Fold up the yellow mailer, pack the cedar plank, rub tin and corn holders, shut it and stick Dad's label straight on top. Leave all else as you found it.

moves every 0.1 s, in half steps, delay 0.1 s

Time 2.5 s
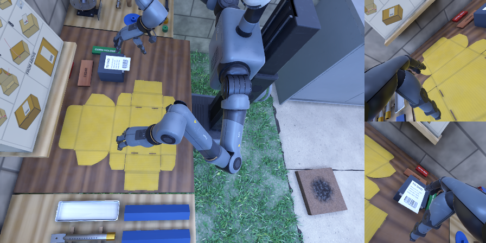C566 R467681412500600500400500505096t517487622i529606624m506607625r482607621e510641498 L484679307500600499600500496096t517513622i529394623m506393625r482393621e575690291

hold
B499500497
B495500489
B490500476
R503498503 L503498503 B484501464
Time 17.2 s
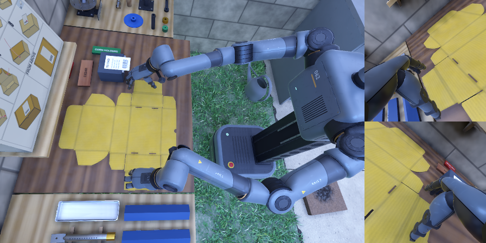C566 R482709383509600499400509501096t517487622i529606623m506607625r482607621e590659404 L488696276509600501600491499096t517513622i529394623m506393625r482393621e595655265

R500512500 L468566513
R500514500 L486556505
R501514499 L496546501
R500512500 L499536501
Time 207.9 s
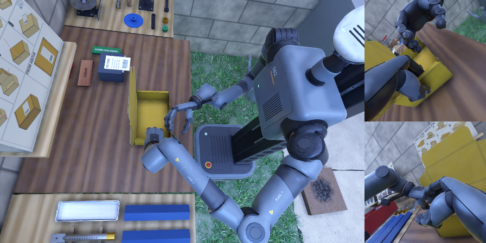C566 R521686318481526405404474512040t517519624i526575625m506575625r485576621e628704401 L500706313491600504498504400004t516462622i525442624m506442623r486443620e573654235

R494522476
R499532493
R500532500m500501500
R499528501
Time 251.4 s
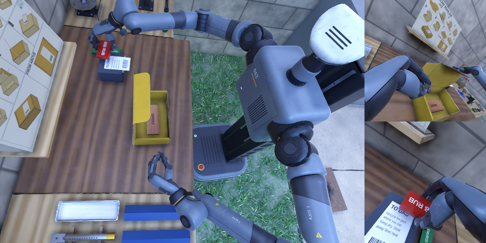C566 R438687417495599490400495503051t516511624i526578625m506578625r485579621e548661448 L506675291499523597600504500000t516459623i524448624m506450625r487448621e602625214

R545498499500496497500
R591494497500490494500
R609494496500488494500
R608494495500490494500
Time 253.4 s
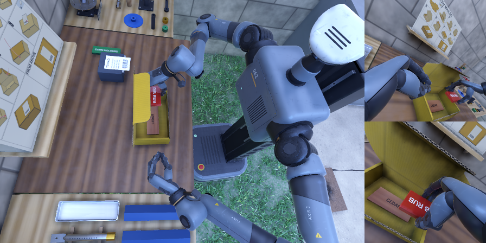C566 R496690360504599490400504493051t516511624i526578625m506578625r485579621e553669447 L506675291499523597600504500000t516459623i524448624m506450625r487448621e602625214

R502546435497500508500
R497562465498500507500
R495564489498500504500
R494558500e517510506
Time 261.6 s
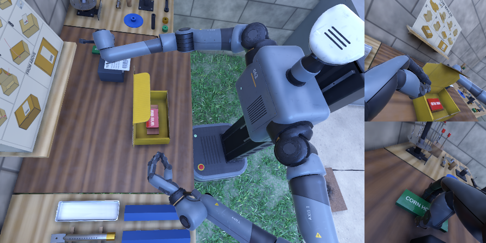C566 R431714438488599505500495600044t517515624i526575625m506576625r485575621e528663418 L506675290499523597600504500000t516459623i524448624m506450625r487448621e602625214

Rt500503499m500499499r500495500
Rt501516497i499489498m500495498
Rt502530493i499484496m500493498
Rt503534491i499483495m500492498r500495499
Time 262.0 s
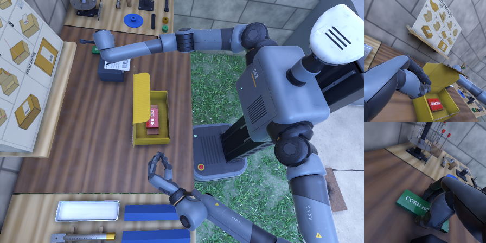C566 R431714438487599505500495600040t517516623i526573624m506573624r485573621e528663418 L506675290499523597600504500000t516459623i524448624m506450625r487448621e602625214

Rt503535490i498480495m500490498
Rt503533491
Rt503531492i499482496
R501500501t502528493i499484496m500492498e500494506
R501484501t502524495i499486497m500493498r500496499e500490511
R504464504t502520497i499488498m500494499r500497499
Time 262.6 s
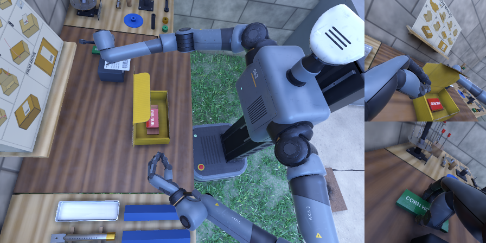C566 R431714438487599505500495600039t517517623i526572625m506573624r485572621e528662419 L506675290499523597600504500000t516459623i524448624m506450625r487448621e602625214

R510444510t502518497i499490498m500495499
R515436513t501516497i499491498m500496499
R511456509t501515497i499492498r500499500
R504486504t501515498
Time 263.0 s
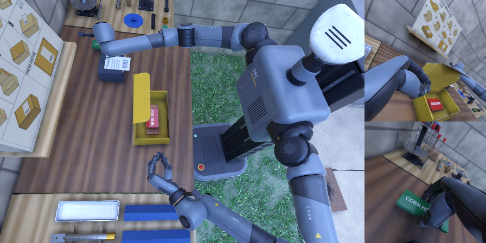C566 R433704440487599505501495600040t517516624i526572625m506572624r485572621e530661424 L506675290499523597600504500000t516459623i524448624m506450625r487448621e602625214

Rt501518497i499491498r500498500
Rt501521496i499489498m500495499
R503494500500498500500t502523496i499488498m500494499r500497499
R524464505500484500500
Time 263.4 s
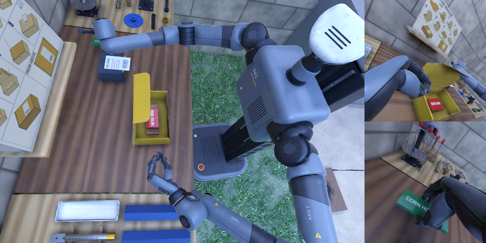C566 R434702441487599505500495600040t517516623i526572625m506573624r485573621e530661425 L506675290499523597600504500000t516459623i524448624m506450625r487448621e602625214

R546436508499470499500t502522496i499488497
R555438506499464499500t502520496i499488497
R557458502500462500500t501519496i499489497m500495498r500498500e563500575
R555476497499462499500t501518497i499490498e566498570
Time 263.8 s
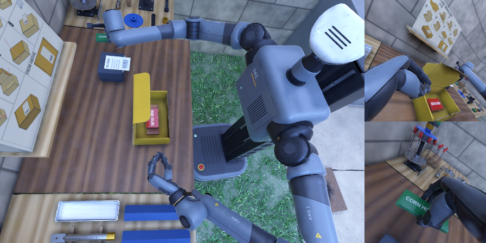C566 R443691441487599502479495598040t517516624i526572625m506573625r485573621e543662442 L506675291499523597600504500000t516459623i524448624m506450625r487448621e602625214

R553486494500462497500 Li500502499
R554490493500460497500t502519497r500497499
R554490493499462499500t502520497i499489498 Lt500498499
R554490493499462499500m500494499
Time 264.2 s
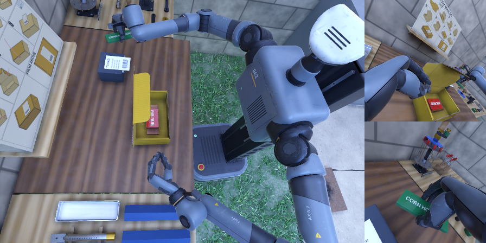C566 R455688440488599498451496587040t517516624i526573625m506573624r485573621e557661454 L506675290499523597600504500000t516459623i524448624m506450625r487448621e602625214

R554492493499462499500t502521496 Li500502500
R553494492499462499500t502520496r500498500
R551494487499462499500e564480530
R549494479497464497500t501519497m500495499
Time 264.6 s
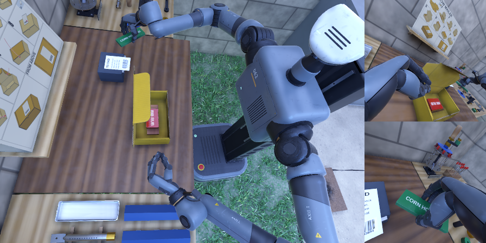C566 R467687438490599494428497569040t517516624i526573625m506573625r485573621e573658462 L506675290499523597600504500000t516460623i524448625m506450625r487448621e602625214

R546496470499464496500 Lt501496500i500503499
R544500462499462496500t501517497i499490498
R541500456499462496500
R541500453497464494500
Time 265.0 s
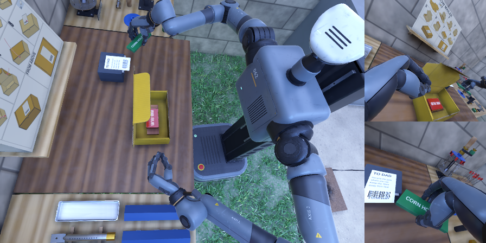C566 R477686431495599491411500546040t517516624i526573625m506573625r485573621e582657464 L506675290499523597600504500000t516459623i524448625m506450625r487448621e602625214

R541502453497464494500 Lt501497499
R542502452497464494500
R541502447499464496500 Lt501498499i500502499
R537502435499466496500e507492504
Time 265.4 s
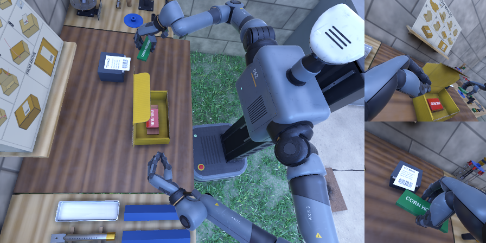C566 R486686420502599488402504520040t517516624i526573625m506573625r485573621e587657465 L506675291499523597600504500000t516459623i524448625m506450625r487448621e602625214

R534502419499470496500
R525502405497478497500
R516502397497486497500 Lt500497499
R512502396499492499500
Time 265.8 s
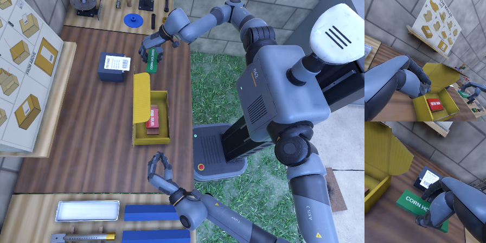C566 R493687401506599488400506500040t517516624i526573625m506573625r485573621e581656465 L506675291499523597600504500000t517459623i524448625m506450625r487448621e602625214

R512502396500492500500
R512502393499494501500
R512504393497494503500 Lt501497499i500503499
R510508394497496503500
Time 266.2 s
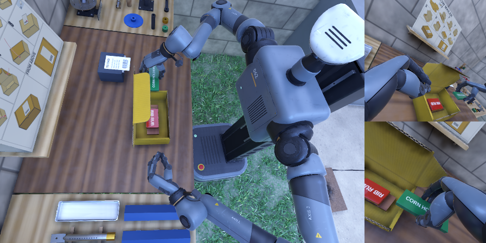C566 R495688377507599489400506494040t517516624i526573625m506573625r485573621e564660457 L506675291499523597600504500000t516459623i524448625m506450625r487448621e602625214

R510510394497498506500
R510510394498500507500
R509514398500500508500
R505528412498500510500
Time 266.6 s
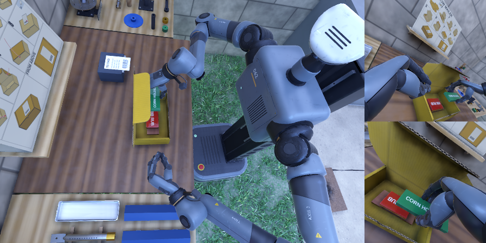C566 R497690354502599488400502493040t517516624i526573625m506573625r485573621e548670442 L506675291499523597600504500000t516459623i524448625m506450625r487448621e602625214

R502544432497500508500
R495556463497500506500
R492558488498500504500
R494550500 Li500502499
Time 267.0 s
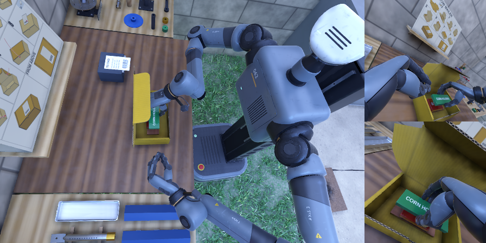C566 R496701341497599487400496493040t517516624i526573625m506573625r485573621e547675435 L506675290499523597600504500000t516459623i524448625m506450625r487448621e602625214

R497536503499500501500
R499518501
R501506501
Re496494504
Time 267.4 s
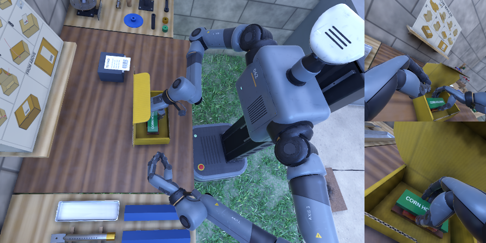C566 R496707341496599487400495493040t517516624i526573625m506573625r485573621e549677435 L506675290499523597600504500000t516459623i524448625m506450625r487448621e602625214

hold
hold
Rt501513498i500492499m500496499r500498500
R500500500t500504500i500497500m500499500r500499500
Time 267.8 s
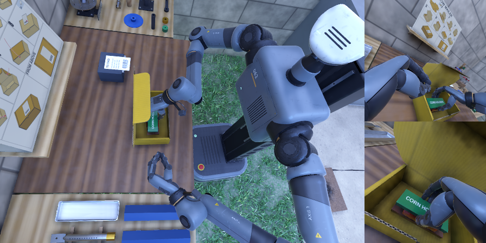C566 R496707342496599487400495493040t517516624i526573625m506573625r485573621e548676436 L506675290499523597600504500000t516459623i524448625m506450625r487448621e602625214

Rt500499500i500501500m500501500r500501500
Rt500499500i500501500m500501500
Rt500498500i500502500m500502500r500502500
Rt500498500i500502500m500503500r500503500
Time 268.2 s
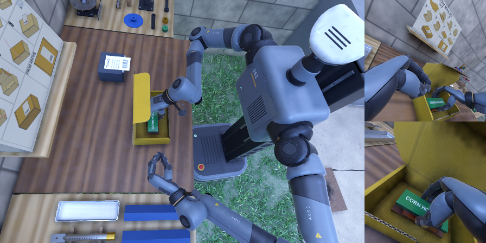C566 R496707341496599487400495493044t517514624i526575625m506575625r485574621e548676436 L506675290499523597600504500000t516459623i524448625m506450625r487448621e602625214

Rt500495500i501507500m500507500r499507500
Rt500491500i501511500m500511500r499511500
Rt500494500
Rt500497500
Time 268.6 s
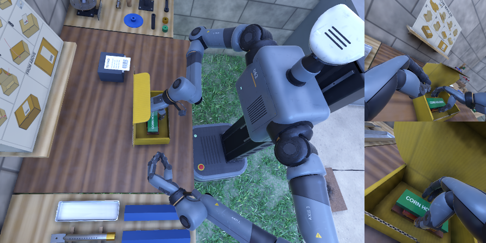C566 R496707341496599487400495493061t517507624i527584625m506584625r484584621e548676436 L506675290499523597600504500000t516459623i524448625m506450625r487448621e602625214

hold
R500498500
hold
R500498500
R500494500
R501478501
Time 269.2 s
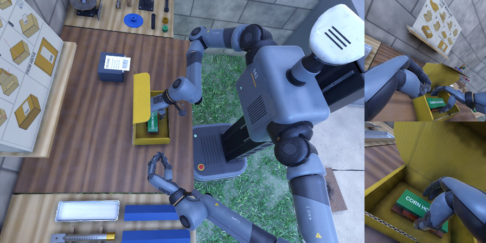C566 R496707341496599487400495493063t517507624i527586625m506586625r484586621e548676436 L506675290499523597600504500000t516459623i524448625m506450625r487448621e602625214

R503460506
R508446512502500496500 Li500503499
R512444516502500493500
R508464512
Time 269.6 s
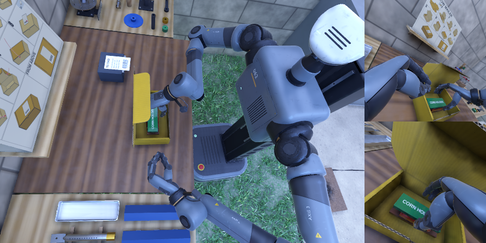C566 R497699343497599487400496493063t517507624i527586625m506586625r484586621e547674436 L506675290499523597600504500000t516459623i524448625m506450625r487448621e602625214

R501488504
hold
hold
R497488547487498498500t500503500i500499500m500497500r500498500 L485500495
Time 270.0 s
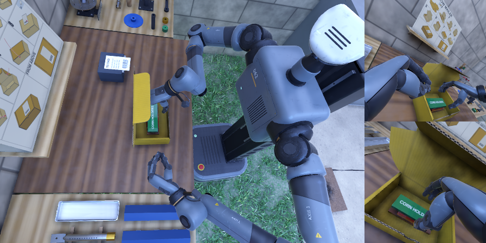C566 R498694344499599487400498493063t517507624i527586625m506586625r484586621e546673437 L506675290499523597600504500000t516459623i524448625m506450625r487448621e602625214

R494476590475496496500t500505500i500497500m500495500r500495500 L471498489
R496474597473496498500 L469496491
R498474582475496499500t500504500m500495500r500495500e609520543 L472498491500498500500
R495476579475498496500t500504500i500497500m500495500r500495500e621586488 L472502488
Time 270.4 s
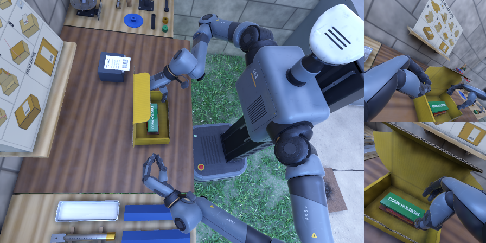C566 R497689361501596471400498491055t517511624i527584625m506582625r484581621e567670453 L500675289499523597600504500000t516459623i524448625m506450625r487448621e598628214

R489482593472498496500m500494500r500495500e617570484 L469502485
R484484600466498496500t500504500i500496500m500494500r500495500e598524501 L465500486500498500500
R482484594465498495500t500504500i500495500m500494500r501494500e569508503 L462498489t500498499
R479486586465496495500t500504500m500494500r501494500e547508497 L462498489
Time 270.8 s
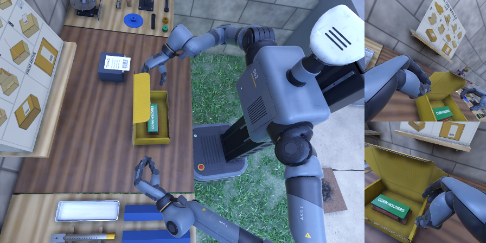C566 R495685379505586449401499489046t517515624i527580625m506575625r485576621e589680452 L493675286498523597600504502000t516459623i524448625m506450625r487448621e593631215

R476486580463496496500t500504500i499494500m500494500r501494500 L464500485500498500500
R474486574463496496500t500504500i499493500m500494500r501494500 L464500488
R470488567463496496500t500505500i499493500m500494500r501494500 L463500490
R462488553463496496500t500505500i499493500m500494500r501494500 L462500492500498500500
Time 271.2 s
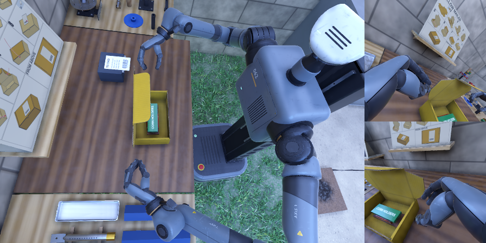C566 R490681396509568427401499486034t517520624i526573625m506568625r486568621e592682450 L485675283497523597600504502000t516460623i524448624m506450625r487448621e588633216

R447488531463496496500t500505500i499493500m500494500r501494500 L462500492
R435490512465496495500t500505500i499493500m500494500r501494499 L462500492t501497499
R424492498465496495500t500505500i499492500m500494500r501494499 L462500492500498500500
R418492483466496496500t500506499i499492499m500494499r501494500 L463500493
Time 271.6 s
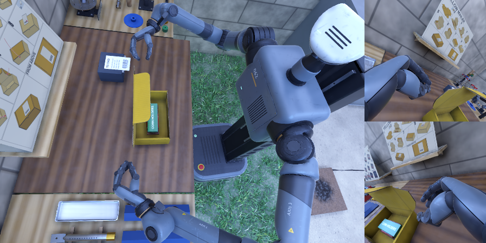C566 R477678401514545412401498483021t517525624i525565625m506560625r486561621e578685445 L476675281496523597600504503000t516459623i524448624m506450625r487448621e581635218

R418494462472498496500t500506499i499492499m500494499 L463498493t501497500
R417498444480500497500t500505500i499493500m500494500r500495500 L463498493500498500500
R419500431484500498500t500504500i500495500m500495500r500495500 L463500493
R434500439490500498500t500504500i500495500 L469500493
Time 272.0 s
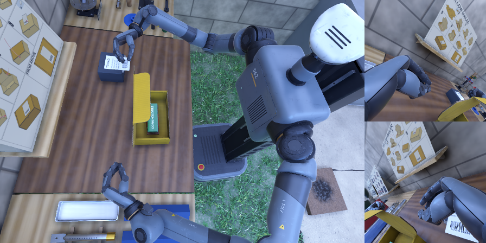C566 R459676392517526405402496481006t517532623i524556625m506553625r487555621e560685435 L468675280495523597600504504000t516459623i524448624m506450625r487448621e575637221

R466502466t500505500 L483500497
Rt500505500
R503498500t500505500
Rt500505500
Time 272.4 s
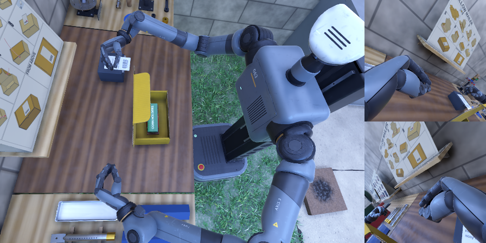C566 R452677385518523404402496481000t517537623i524552625m506551624r487552621e556684432 L465675279495523597600504504000t516459623i524448624m506450625r487448621e573638222

Rt500505500
Rt500505498i500496498m500498499
R500502500t502516494i499489496m500495498
Rt502514494i499491496m500496498
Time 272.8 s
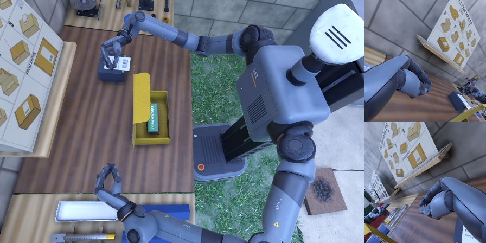C566 R452677385517523404402497482000t517540623i524552625m506551624r487552621e556684432 L464675279495523597600504504000t516459623i524448624m506450625r487448621e573638221

Rt501505499i500496499m500499500
R499500501t501501500i500498499m500501500
Ri500498499
Rt500502499i500498499 Lt500498499
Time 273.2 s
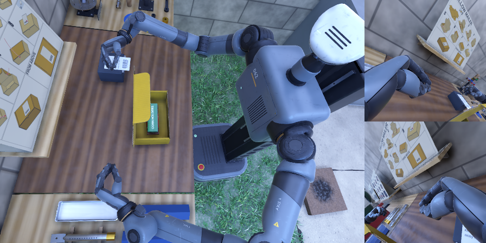C566 R452677385517523404402497482000t517540623i524551625m506550624r487552621e556684432 L465675279495523597600504504000t516459623i524448624m506450625r487448621e573638221

Rt500502499m500499500 B492500498
B478500493
R507496502499500501500 B465500487
B459501484
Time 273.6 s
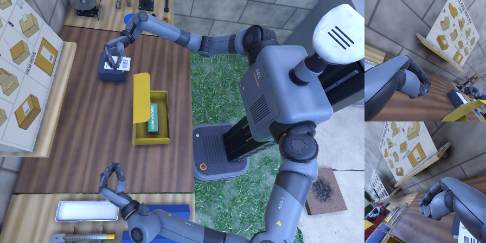C566 R460677389516523404402497483000t516540623i524552625m506550624r487552621e566684434 L471676282497523597600504502000t516459623i524448624m506450625r487448621e580638223

R507494502 B462501485
B475500491
hold
Rt501503499i500497499 Lt501497499
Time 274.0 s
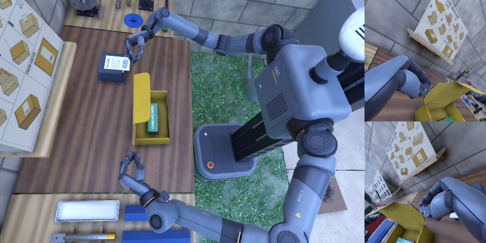C566 R475676396512522403401496487000t516540623i524552625m506550624r487552621e580684438 L482674289500523597600505499000t516460623i524448624m506450625r487448621e587638226

hold
hold
hold
hold
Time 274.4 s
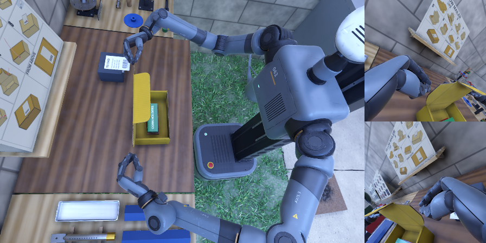C566 R474677395513522403401496486000t517540623i524551625m506550624r487552621e579684437 L482675289499523597600504500000t516459623i524448624m506450625r487448621e587638226

hold
hold
hold
hold
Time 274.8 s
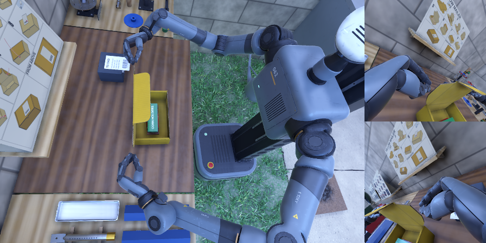C566 R473677395513523403401496486000t517540623i524551625m506550624r487552621e579684437 L481675288499523597600504500000t516459623i524448624m506450625r487448621e587638226

R505498479 L498498521
R507498458501502501500 L496498542
R510500461503502503500 L497500544
R515500472 L505500534499500501500
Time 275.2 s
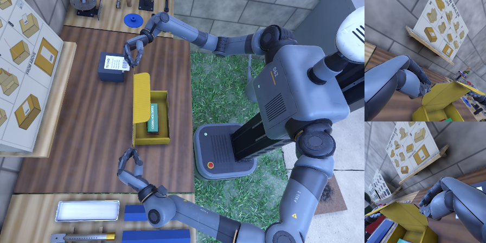C566 R474677389512523404401496487000t517540623i524551625m506550624r487552621e580686436 L481675294500523597600504499000t516459623i524448624m506450625r487448621e586638227

R530500480500500503500 L525500526497500503500
R546502482500498503500m500498499r500496500 L542502521498500504500t501495498i500505499m500502499r500504500
R553502475t501503499i500499500 L550502530t501494499i499506499
R550502469m500499500 L548502537
